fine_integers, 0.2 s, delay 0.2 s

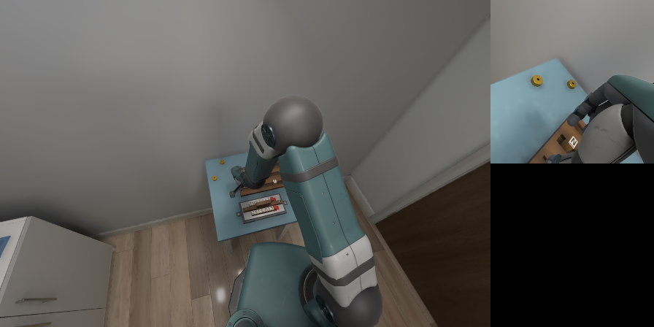R 410 327 110, -1 0 -100, 76 65 -1, 28, tips 15 17 124, 15 75 125, 6 43 74. Base. Head 14 56. Camera 9 191 899, 54 14 -83, 25 -97 0
41033,32683,10999,-13071,-28480,61,2765,1542,1661,12430,1517,7509,12536,597,4344,7394,0,0,0,2510,9793

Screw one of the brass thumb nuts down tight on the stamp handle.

44967,44188,7637,-11260,-29567,-425,2681,1497,1707,12442,1517,7609,12536,597,4344,7494,-2,1,0,2517,9793
